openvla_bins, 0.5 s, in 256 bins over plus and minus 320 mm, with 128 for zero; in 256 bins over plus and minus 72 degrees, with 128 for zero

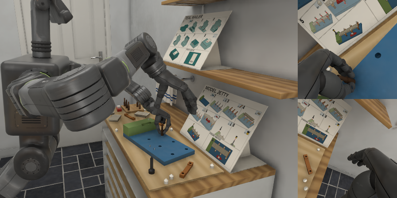R 77 36 756, 0 96 28, 98 -5 18, 96, tips 15 -12 123, 21 106 124, 4 106 125, -13 107 122, -28 104 102. L 69 163 1210, -1 96 27, -94 9 -33, 9, tips 15 -33 124, 24 -54 125, 6 -60 125, -10 -43 56, -22 -42 51. Base. Camera 1295, 0 -96 -27

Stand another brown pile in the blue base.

128 128 128 128 128 128 255 128 128 128 128 128 128 128 128 128 128 128 128 128 128 128 124 101 129 128 128 128 108 128 133 128 128 120 128 128 123 128 128 129 131 128 129 130 128 128 128
